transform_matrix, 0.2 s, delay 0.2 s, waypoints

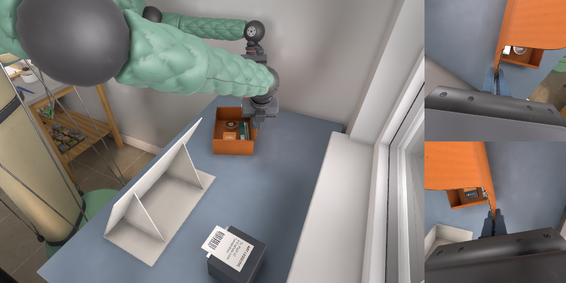R 859 -120 179, 5 32 -94, 99 -11 1, 3. L 894 191 181, -2 -33 -94, -99 11 -1, 7. Base. Camera 695 -821 700, 1 77 -64, 100 -4 -4
right matrix: 0.103 0.994 0.046 0.859 0.939 -0.112 0.325 -0.120 0.328 0.009 -0.945 0.179; gripper: 0.003
left matrix: -0.109 -0.994 -0.023 0.894 -0.939 0.110 -0.326 0.191 0.327 -0.014 -0.945 0.181; gripper: 0.007
base: 0.000 0.000 0.000

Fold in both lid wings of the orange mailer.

right matrix: 0.114 0.992 0.050 0.857 0.939 -0.124 0.322 -0.120 0.326 0.010 -0.945 0.179; gripper: 0.001
left matrix: -0.110 -0.994 -0.021 0.894 -0.940 0.111 -0.324 0.191 0.324 -0.016 -0.946 0.181; gripper: 0.000
